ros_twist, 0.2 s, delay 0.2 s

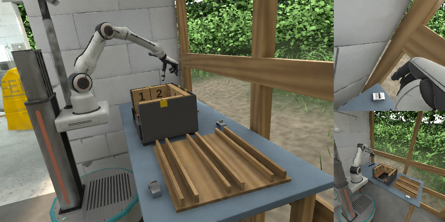R 726 374 185, 1 14 -99, 90 43 7, 98, tips 21 -15 175, 22 146 177, 9 62 106, -14 57 94, -30 55 85. Base. Camera 270 -1323 475, 21 92 -32, 96 -26 -11

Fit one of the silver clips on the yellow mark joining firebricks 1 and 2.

twist: {linear: {x: 0.115, y: 0.022, z: -0.104}, angular: {x: 0.03, y: 0.08, z: -0.49}}
gripper: {position: 0.073}
thumb: {thumb_x: 0.001, thumb_y: 0.040, thumb_z: 0.002}
index: {index_x: 0.000, index_y: -0.038, index_z: 0.001}
middle: {middle_x: 0.000, middle_y: 0.000, middle_z: 0.000}
ring: {ring_x: 0.000, ring_y: 0.000, ring_z: 0.000}
little: {little_x: 0.000, little_y: 0.000, little_z: 0.000}
cmd_vel: {linear: {x: 0.000, y: 0.000}, angular: {z: 0.00}}
